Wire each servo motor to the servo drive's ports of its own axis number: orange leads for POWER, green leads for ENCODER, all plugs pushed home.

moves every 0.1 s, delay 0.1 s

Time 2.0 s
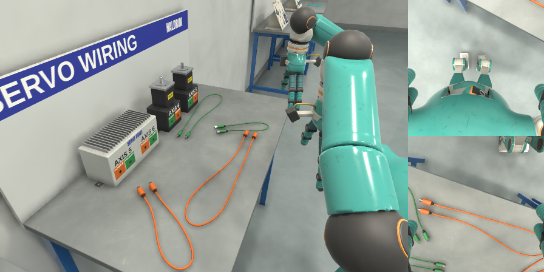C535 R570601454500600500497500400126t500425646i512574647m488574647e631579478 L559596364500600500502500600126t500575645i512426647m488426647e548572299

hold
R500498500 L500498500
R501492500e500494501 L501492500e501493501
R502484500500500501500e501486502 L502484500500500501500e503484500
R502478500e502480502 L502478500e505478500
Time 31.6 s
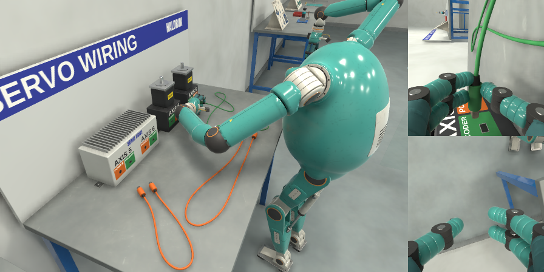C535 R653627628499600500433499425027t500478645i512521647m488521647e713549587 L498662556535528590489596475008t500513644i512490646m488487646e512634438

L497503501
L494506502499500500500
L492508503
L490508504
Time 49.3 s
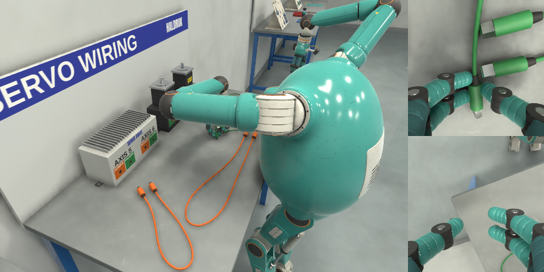C535 R619627577499600500433499425027t500478645i512521647m488521647e679549536 L514673503497600496600503497008t500513644i512488646m488487646e474604443

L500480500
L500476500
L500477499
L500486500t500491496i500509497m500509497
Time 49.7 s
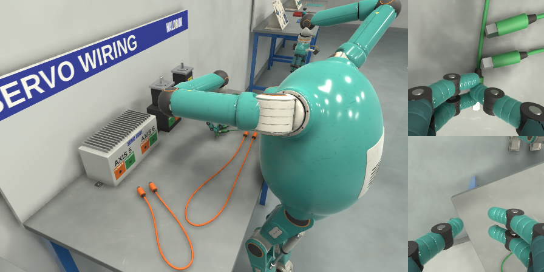C535 R619627577499600500433499425027t500478645i512521647m488521647e679549536 L514665503497600496600503498000t500502639i512496643m488496643e474600443

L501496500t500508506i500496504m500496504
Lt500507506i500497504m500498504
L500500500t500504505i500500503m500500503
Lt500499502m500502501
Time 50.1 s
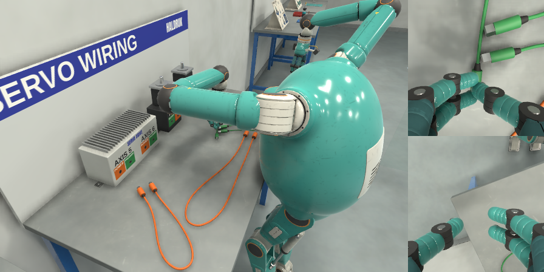C535 R619627577499600500433499425027t500478645i512521647m488521647e679549536 L514662503497600496600503498000t500506643i512494646m488494646e474598443

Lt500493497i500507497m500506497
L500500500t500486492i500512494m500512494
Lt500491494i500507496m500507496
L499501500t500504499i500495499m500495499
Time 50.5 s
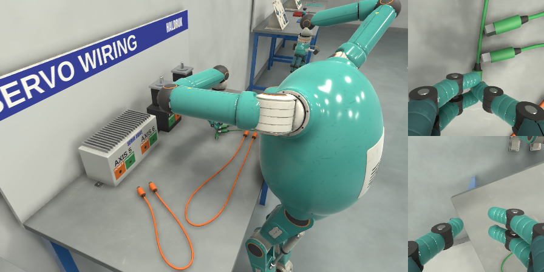C535 R619627577499600500433499425027t500478645i512521647m488521647e679549536 L514661503497600496600503498000t500504644i512497645m488497645e474598443

L499502500501500499500t500516502i500484501m500484501
L499502500t500517502i500483501m500483501
L499501500t500515502i500486502m500486502
L498501500501500499500
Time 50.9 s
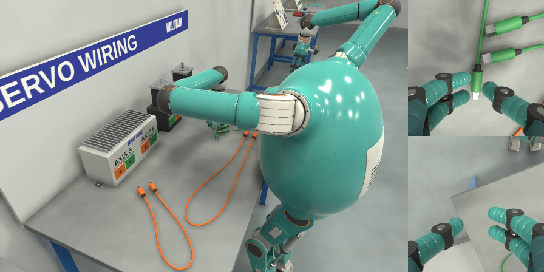C535 R619627577499600500433499425027t500478645i512521647m488521647e679549536 L513662503498600497600502497017t500518645i512484646m488484646e473598443

L498502499
L499502499501500499500
L499502500i500499500m500499500
L499501501500500499500
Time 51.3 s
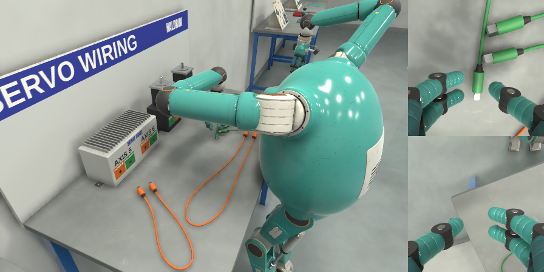C535 R619627577499600500433499425027t500478645i512521647m488521647e679549536 L513663503499600498600501497026t500523646i512479647m488479647e473599441

hold
L500500500
hold
hold
L499501500500501493500
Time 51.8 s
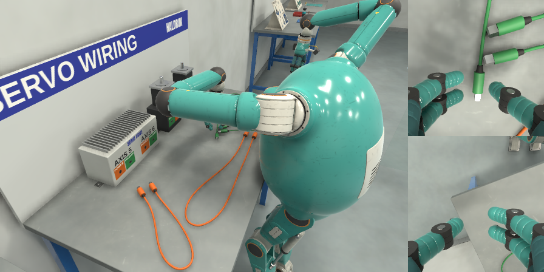C535 R619627577499600500433499425027t500478645i512521647m488521647e679549536 L512663503500600498600500498027t500523646i512479647m488479647e473599441

L497503499500501484500
L495506498498502474500
L495508499498502468500
L496510500499501473500
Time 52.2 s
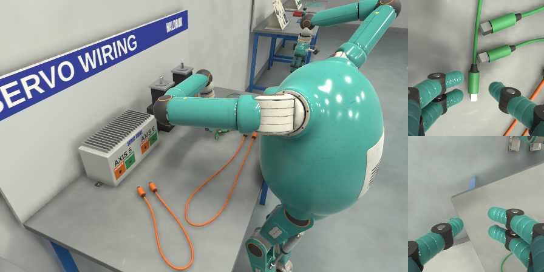C535 R619627577499600500433499425027t500478645i512521647m488521647e679549536 L512665502529596495596471496027t500523646i512479647m488479647e471604436

L497511500499501482500t500496500i500504500m500505500
L499510500499501491500t500495500i500505500
L500510500t500495500i500505500m500505500
L500507500t500495500i500505500m500506500
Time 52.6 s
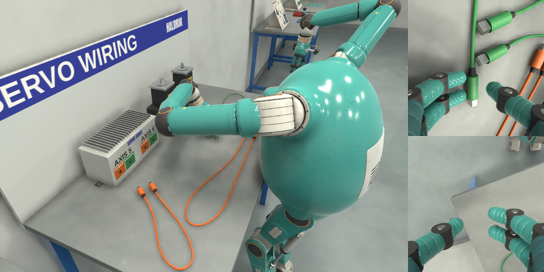C535 R619627577499600500433499425027t500478645i512521647m488521647e679549536 L512669502550586492586449496020t500519646i512482647m488482647e472613433

L500504500t500495500i500505500m500505500
Lt500497499i500503499m500503499
L500501500t500492497i500507498m500506498
L500501500t500498499i500502499m500502499
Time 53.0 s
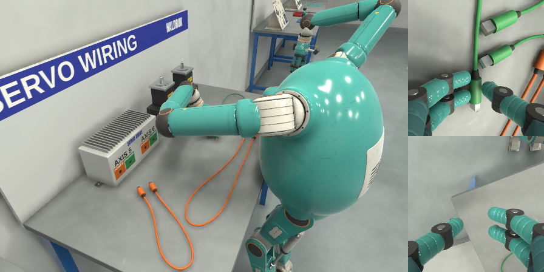C535 R619627577499600500433499425027t500478645i512521647m488521647e679549536 L512670502550586492586450496010t500514645i512487646m488487646e472614433

L500501500500500502500t500495499i500504499m500505499
L502500499501500508500t500493498i500505498m500506498
L504499500501500514500t500502501i500499501m500499501
L506499500501500517500t500504502m500496502
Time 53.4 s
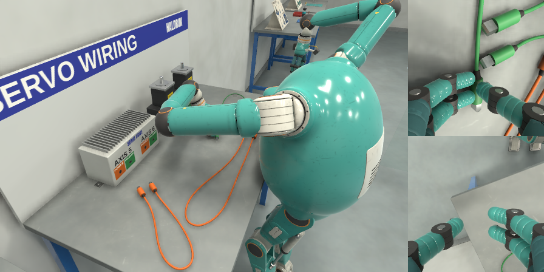C535 R619627577499600500433499425027t500478645i512521647m488521647e679549536 L512671502543590493590457495000t500507643i512492645m488493645e472613433

L506499500500500518500m500495502
L506499499500500518500t500504502i500498501
L506499499501501518500
L505500499501501518500
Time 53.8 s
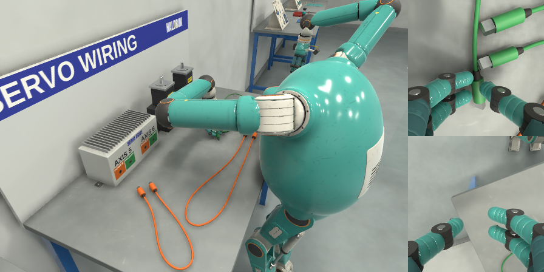C535 R619627577499600500433499425027t500478645i512521647m488521647e679549536 L514670502517598495598483494008t500513646i512489646m488488647e472607437

L505501500500500517500t500502500i500497500m500498500
L503504500500500511500
L501507500m500498500
L499508499e500501501
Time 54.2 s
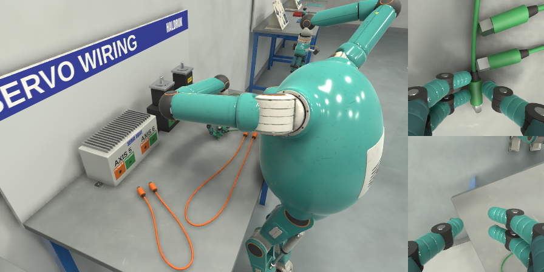C535 R619627577499600500433499425027t500478645i512521647m488521647e679549536 L515671502497600496600503493012t500515646i512486647m488486647e474604443

L500506500
L500505500
L499505500t500499500i500501500m500502500
Lt500492497i500507497m500508497
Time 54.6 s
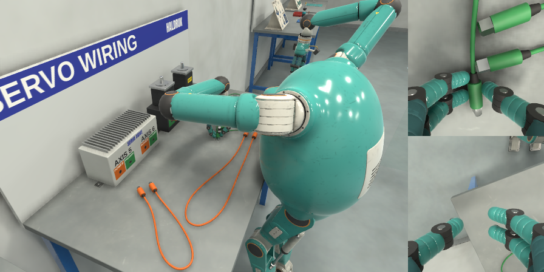C535 R619627577499600500433499425027t500478645i512521647m488521647e679549536 L515672502497600496600503493013t500515645i512485647m488485647e474604443

L499504500t500484493i500514495m500514494
Lt500479490i500517493m500518492
hold
L499502500t500480490m500516493
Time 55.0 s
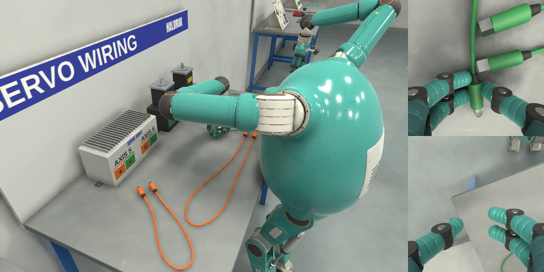C535 R619627577499600500433499425027t500478645i512521647m488521647e679549536 L515673502497600496600502493009t500513644i512488646m488487646e474604443

hold
L499501500
hold
L499498500
L499495499
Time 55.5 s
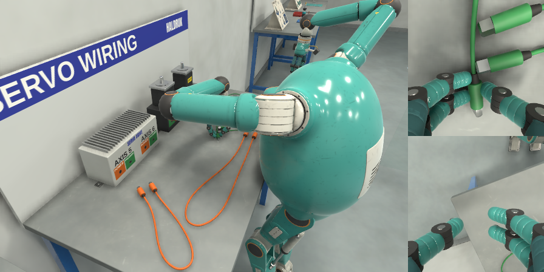C535 R619627577499600500433499425027t500478645i512521647m488521647e679549536 L515673502497600496600503493008t500513644i512488646m488487646e474604443

L500487500
L501480500
L500476500
L500477500
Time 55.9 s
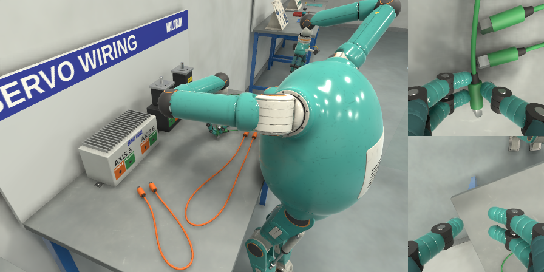C535 R619627577499600500433499425027t500478645i512521647m488521647e679549536 L515667502497600496600503493008t500513644i512488646m488487646e474601443

L500486500
hold
L500500500
hold
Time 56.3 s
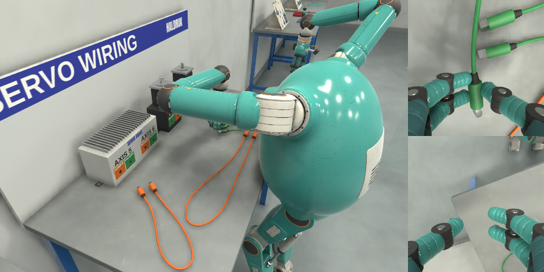C535 R619627577499600500433499425027t500478645i512521647m488521647e679549536 L515661502497600496600503493008t500513644i512488646m488487646e473598443

hold
B499504500
B496511500
B494518500
B492524499
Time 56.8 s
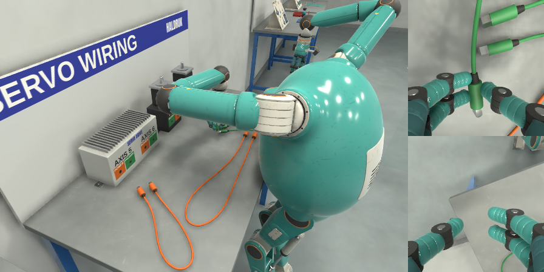C535 R618628575499600500433499425027t500478645i512521647m488521647e678549534 L514661499497600496600503493008t500513644i512488646m488487646e473598441

B491529499
B490532500
B489532500
B490530499
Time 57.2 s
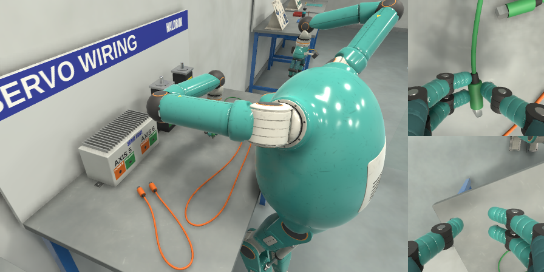C535 R612627562499600500433499425027t500478645i512521647m488521647e673549522 L508661487497600496600503493008t500513644i512488646m488487646e467598430

B491527499
B493523500
B495517500
B497509500
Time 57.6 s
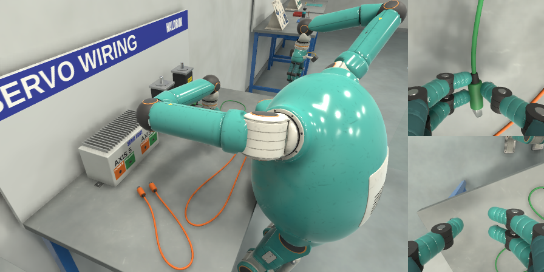C535 R607627550499600500433500426027t500478645i512521647m488521647e668549510 L503661476497600496600503493008t500513644i512488646m488487646e462598418

hold
hold
hold
hold
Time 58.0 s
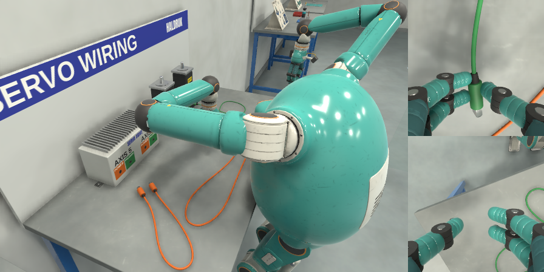C535 R607627550499600500433499426027t500478645i512521647m488521647e667549508 L503661475497600496600503493008t500513644i512488646m488487646e461598416

hold
hold
hold
L498494499500503500500
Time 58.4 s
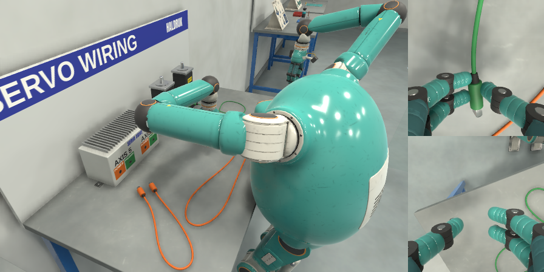C535 R607627549499600500433499426027t500478645i512521647m488521647e667549508 L503661475497600496600503493008t500513644i512488646m488487646e461598416

L496487496500506500500
L492478491500511501500
L488472487500517501500
L482473482500524503500
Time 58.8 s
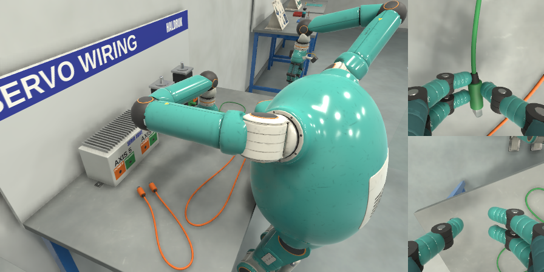C535 R607627549499600500433499426027t500478645i512521647m488521647e667549508 L500654472496600497598504480008t500513644i512488646m488487646e460595414

L477480477501529505500
L473490472503534507500
L470498469504538508500
L468501468505539509500e491492442
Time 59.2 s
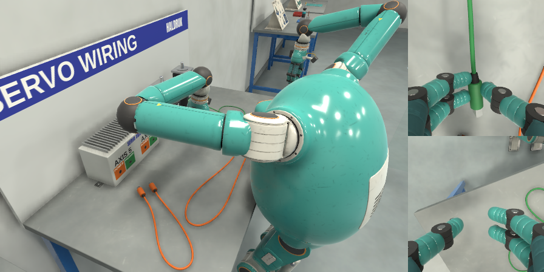C535 R607627549499600500433499426027t500478645i512521647m488521647e667549508 L489647462488599504578512439008t500513644i512488646m488487646e455588401

L468502468506539508500e495491432
L468502468508539507500e502491423
L468502468510538507500e510490416
L470501470515535506500e522486414
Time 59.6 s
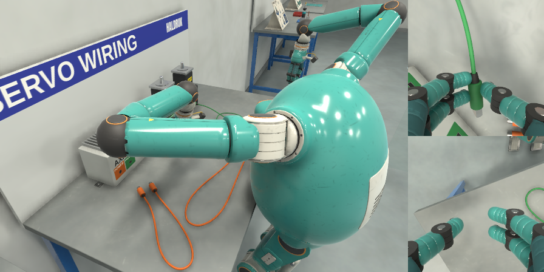C535 R607627549499600500433499426027t500478645i512521647m488521647e667549508 L475648448485596523529527408008t500513644i512488646m488487646e452585372

L474501474519531505500
L481500481520523504500
L487501487518515501500
L490501490517512500500
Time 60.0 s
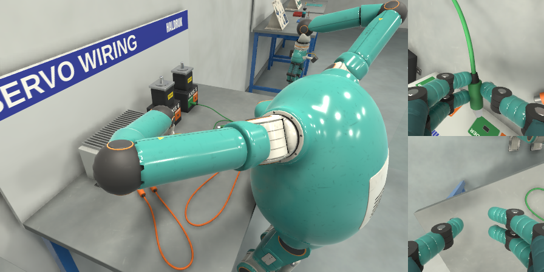C535 R607627549499600500433499426027t500478645i512521647m488521647e667548508 L466648439495585552491552415008t500513644i512488646m488487646e463578339

L490500491517511500500
L491501492514509499500
L492501494511507499500
L493502496509507499500
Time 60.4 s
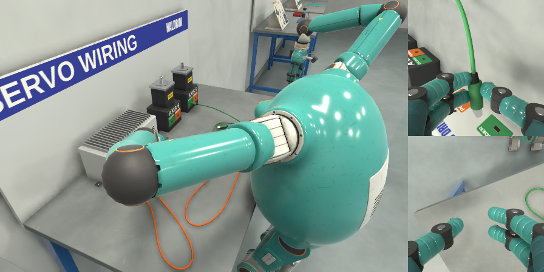C535 R607627549499600500433499426027t500478645i512521647m488521647e667549508 L462648436506571570481569431008t500513644i512488646m488487646e471574329

L493502496509507499500
L493502495509506499500
Re500500500 L494501495509506499500e501510495
Re500500500 L494502497510507499500e500518494
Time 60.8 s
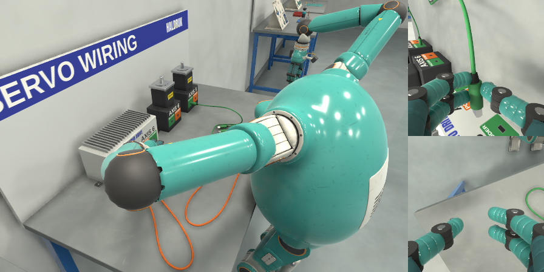C535 R607627549499600500433499426027t500478645i512521647m488521647e667549508 L459649434514561578477578442008t500513644i512488646m488487646e472575327

L492505498510507498500e500530493
L490507498509507498500e499535493
L489508497509507497500
L487510499508507497500
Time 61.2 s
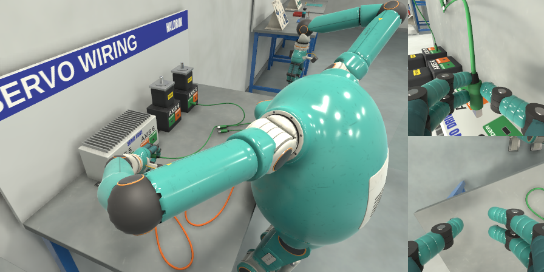C535 R607627549499600500433499426027t500478645i512521647m488521647e667549508 L456651433525549584474586457008t500513644i512488646m488487646e472586325

L483518504506506498500e495545507
L479524507505505499500e495551512
L479524508503504499500e495547517
L482517508e496534517
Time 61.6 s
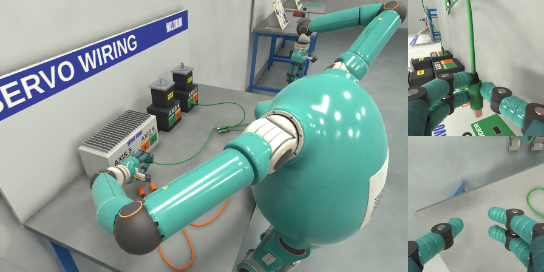C535 R607627549499600500433499426027t500478645i512521647m488521647e667549508 L448659435533540585474591467008t500513644i512488646m488487646e470605328

L487511506500501500500e497521513
L491505504e498512508
Le499506504
L499500501
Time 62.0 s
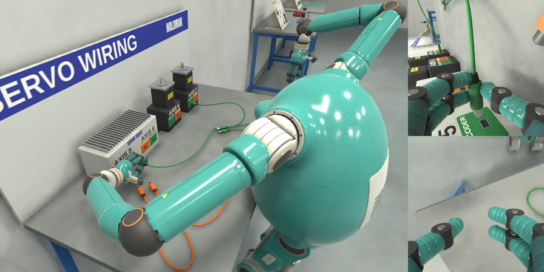C535 R607627549499600500433499426027t500478645i512521647m488521647e667549508 L443663437535540585473591468008t500513644i512488646m488487646e469616334

hold
hold
hold
hold
L498502500
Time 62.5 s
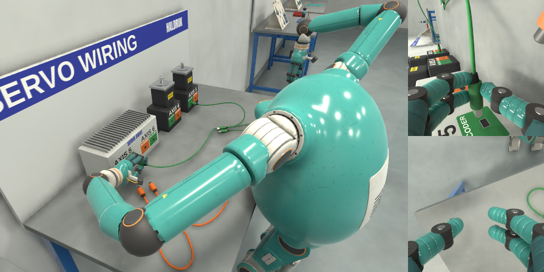C535 R607627549499600500433499426027t500478645i512521647m488521647e667549508 L443663437535540585473591468008t500513644i512488646m488487646e469616334

L496504501500501499500
L494505502e499511507
L493505503e500513508
L494503502e500510506
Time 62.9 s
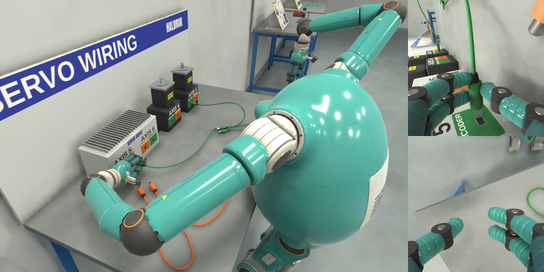C535 R607627549499600500433499426027t500478645i512521647m488521647e667549508 L441665438536540584474591468008t500513644i512488646m488487646e468619336

L495500502e500506505
hold
hold
hold
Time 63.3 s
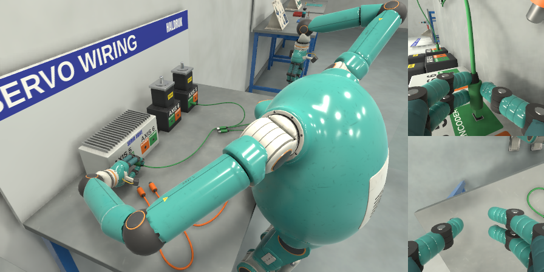C535 R607627549499600500433499426027t500478645i512521647m488521647e667549508 L439665439536540584474591468008t500513644i512488646m488487646e468622338

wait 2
L499499500
hold
L498500501
L497500502
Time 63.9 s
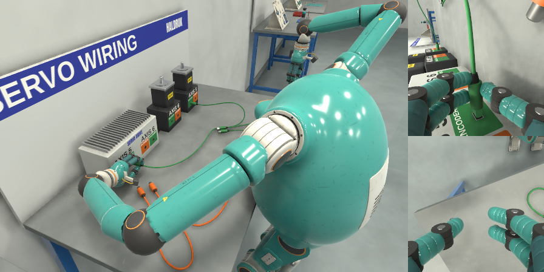C535 R607627549499600500433499426027t500478645i512521647m488521647e667549508 L439665439536540584474591468008t500513644i512488646m488487646e468622338

L496500502500500499500
L496500502
hold
hold
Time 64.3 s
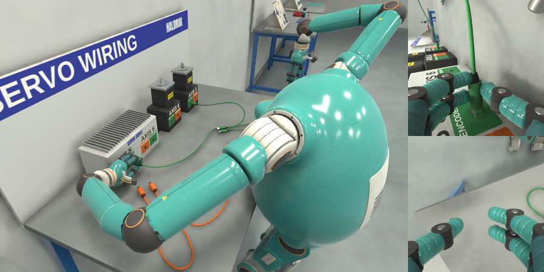C535 R607627549499600500433499426027t500478645i512521647m488521647e667549508 L438665440537540584474591468008t500513644i512488646m488487646e468622340

L498500500
hold
hold
L496500502500499501500
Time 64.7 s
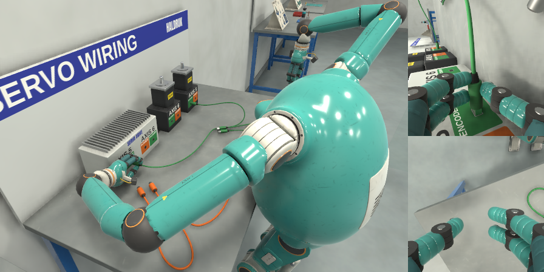C535 R607627549499600500433499426027t500478645i512521647m488521647e667549508 L438665439537540584474591468008t500513644i512488646m488487646e468623340

L494500503501497501500
L493500504501497501500
L493500504
L491499504
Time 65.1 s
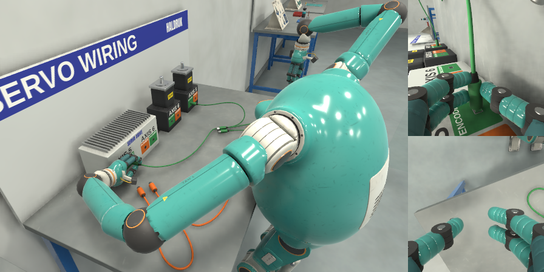C535 R607627549499600500433499426027t500478645i512521647m488521647e667549508 L437666440534539585474591468008t500513644i512487646m488487646e468623340

L489499504
hold
hold
L496499501
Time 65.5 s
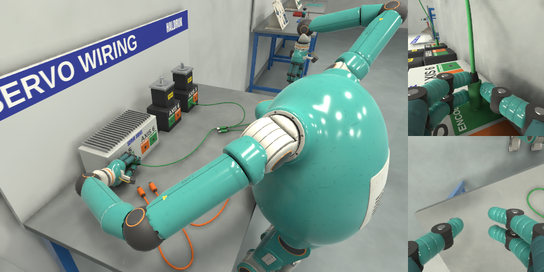C535 R607627549499600500433499426027t500478645i512521647m488521647e667549508 L436666441535539585474591468008t500512644i512487646m488487646e467624341

L498499500
L500500500
L502500499500500500500
hold
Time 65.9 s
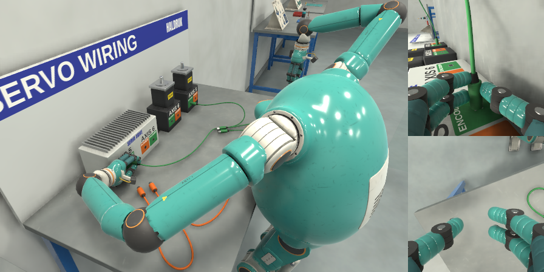C535 R607627549499600500433499426027t500478645i512521647m488521647e667549508 L436665441534539585474591468008t500513644i512487646m488487646e468623340

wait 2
L500500500t500487494i500510496m500511496
Lt500499499i500500499m500500499
Lt500508501i500493500m500493500
Lt500509501i500492500m500492500
L500499499t500509501i500492501m500493500
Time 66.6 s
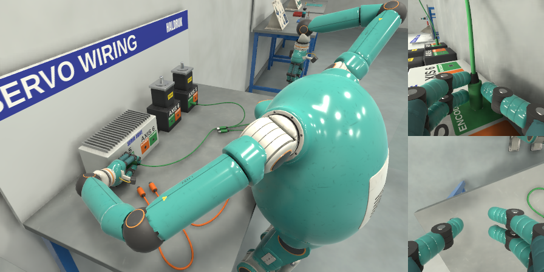C535 R607627549499600500433499426027t500478645i512521647m488521647e667549508 L436665441534539585474591468012t500515644i512486646m488485646e468623340

L498497495t500504501i500496501m500497501
L498494490
L502489485498500501500i500501500
L508483481496500501500t500499500i500501500e506485479
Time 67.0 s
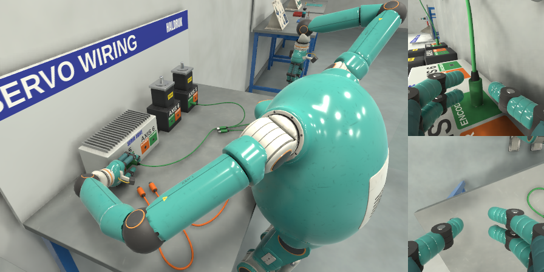C535 R607627549499600500433499426027t500478645i512521647m488521647e667549508 L435664438534540585474591468027t500522646i512479647m488479647e468622339

L517478479493500502500
L526476480490499503500
L532473487489498504500
L538478495487497504500
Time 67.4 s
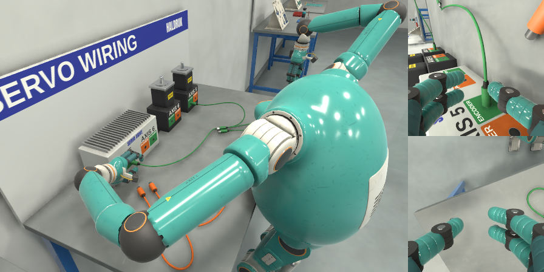C535 R607627549499600500433499426027t500478645i512521647m488521647e667548508 L442655429531549581471586458025t500522646i512480647m488479647e471610327

L540485510486495504500
L539492523486493503500
L534496529488493502500
L529499530489493502500
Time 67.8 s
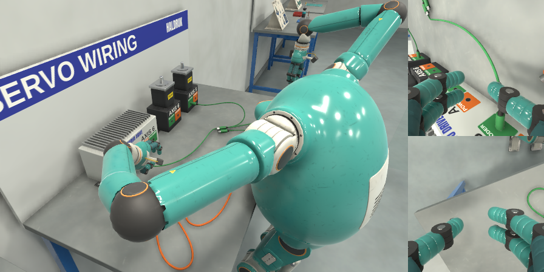C535 R607627549499600500433500426027t500478645i512521647m488521647e667548508 L459649432522567571470574439025t500522646i512480647m488479647e472587324

L528501531490492501500
L529502534489491501500
L531502538487490501500
L533502542486488502500
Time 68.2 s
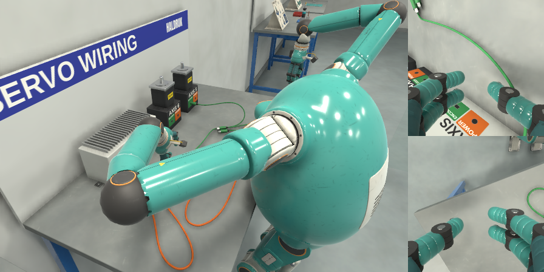C535 R607627549499600500433500426027t500478645i512521647m488521647e667548508 L471649445512579561475562425025t500522646i512480647m488479647e463594336

L536502546485487501500
L538502548485487500500
L539502549484487500500
L541502549484488499500e509498604
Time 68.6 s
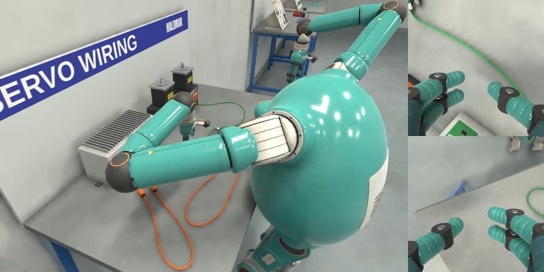C535 R607627549499600500433500426027t500478645i512521647m488521647e667548508 L487650464500590544489543411025t500522646i512480647m488479647e453608373

L541503548484488498500e520491595
L540503548484488498500
L540504548484488497500
L538505546486489497500
